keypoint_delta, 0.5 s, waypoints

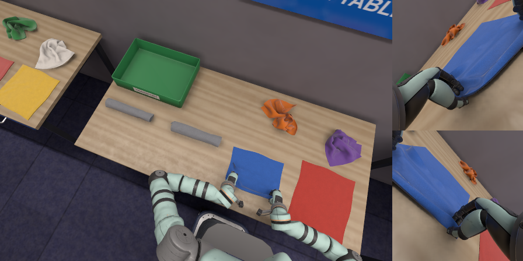R 366 1108 58, 2 100 5, 38 -5 92, 12, tips 13 24 105, 18 48 105, 4 48 105. L 176 1108 138, 2 100 4, -40 4 -92, 14, tips 12 -22 105, 18 -50 105, 3 -49 105. Base. Camera 1122, 0 94 34, 100 0 0

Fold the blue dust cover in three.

R501503503504499511496500490t500511500i500491499m500491500 L501503503506499514495500488t500489500i500510500m500509500
